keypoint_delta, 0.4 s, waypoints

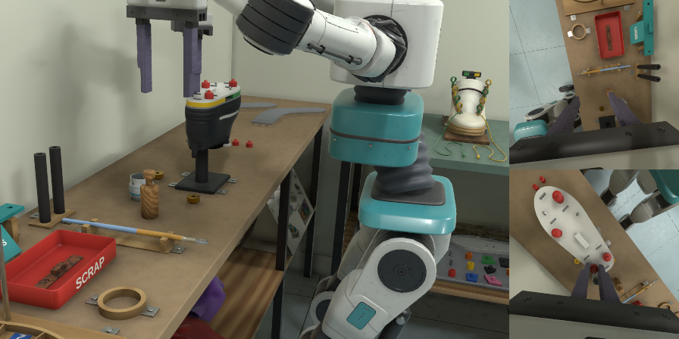R -131 241 1276, 0 100 0, 43 0 -90, 19. L -147 193 998, 0 100 0, -96 0 28, 70. Base. Camera 485, 1 32 95, 100 -4 0

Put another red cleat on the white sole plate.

R500507500508500482492500518 L500500500500500500500500500 B500500500
